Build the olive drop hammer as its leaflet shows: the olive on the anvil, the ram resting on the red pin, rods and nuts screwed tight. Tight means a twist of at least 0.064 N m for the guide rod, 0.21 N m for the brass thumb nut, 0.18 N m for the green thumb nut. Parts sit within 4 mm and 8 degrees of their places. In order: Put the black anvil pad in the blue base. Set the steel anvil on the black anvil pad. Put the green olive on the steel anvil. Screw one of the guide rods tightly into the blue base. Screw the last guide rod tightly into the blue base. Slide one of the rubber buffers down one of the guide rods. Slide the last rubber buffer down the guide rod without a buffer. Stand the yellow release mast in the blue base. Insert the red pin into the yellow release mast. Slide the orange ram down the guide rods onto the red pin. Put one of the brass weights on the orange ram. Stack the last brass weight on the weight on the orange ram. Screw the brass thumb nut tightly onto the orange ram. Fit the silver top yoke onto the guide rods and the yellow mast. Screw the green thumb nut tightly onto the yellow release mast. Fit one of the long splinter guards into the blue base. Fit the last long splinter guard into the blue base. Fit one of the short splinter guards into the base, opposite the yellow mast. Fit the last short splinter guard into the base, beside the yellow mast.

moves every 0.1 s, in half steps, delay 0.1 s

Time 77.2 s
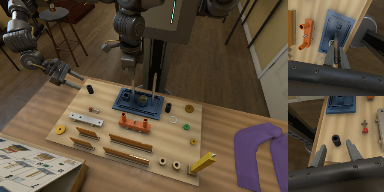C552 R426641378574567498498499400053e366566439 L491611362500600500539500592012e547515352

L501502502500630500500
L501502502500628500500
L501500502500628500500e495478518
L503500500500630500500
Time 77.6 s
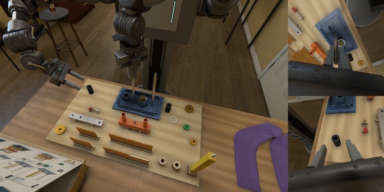C552 R426641378574567498498499400053e366566439 L491611362500600500596500529012e547511355

L503500500500630500500
L503500500500628500500e493480522
L503500500500630500500
L503500500500630500500
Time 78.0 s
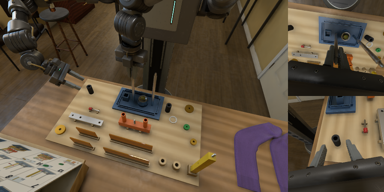C552 R426641378574567498498499400053e366567439 L491611362500600500583500444012e546507359

L502500499500630500500e489480522
L502500499500630500500
L502500499500630500500
L502500499499632498500e494492512
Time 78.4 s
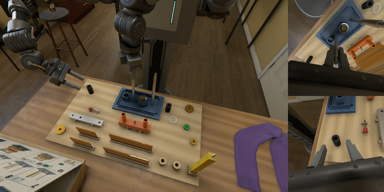C552 R426641378574567498498499400053e366566439 L491611362500600500508500400012e544503363

L502500499499630498500
L502500499500630500500e497502500
L502500499500630500500e499502498
L502500499500630500500
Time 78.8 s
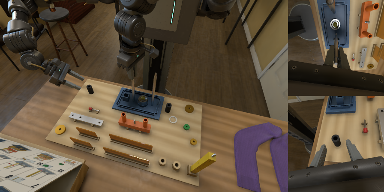C552 R426641378574567498498499400053e366566439 L491611362500600500428500431012e544503364

L500500500500630500500e498502501
L500500500500620500500
L502500499500580500500
hold
